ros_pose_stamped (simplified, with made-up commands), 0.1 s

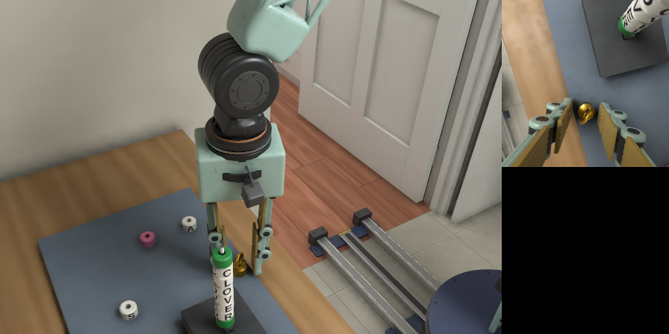R 809 -149 881, 0 0 -100, 92 -39 0, 41. Base. Camera 1093 364 1526, -40 -68 -61, -86 51 0
pose: {position: {x: 0.8085, y: -0.1488, z: 0.8808}, orientation: {x: -0.833, y: -0.553, z: 0.000, w: 0.000}}
gripper: {position: 0.0413}
base: {forward: 0.0000, left: 0.0000, turn_left: 0.000}

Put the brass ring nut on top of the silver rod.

pose: {position: {x: 0.8085, y: -0.1488, z: 0.8807}, orientation: {x: -0.833, y: -0.553, z: 0.000, w: 0.000}}
gripper: {position: 0.0013}
base: {forward: 0.0000, left: 0.0002, turn_left: 0.000}
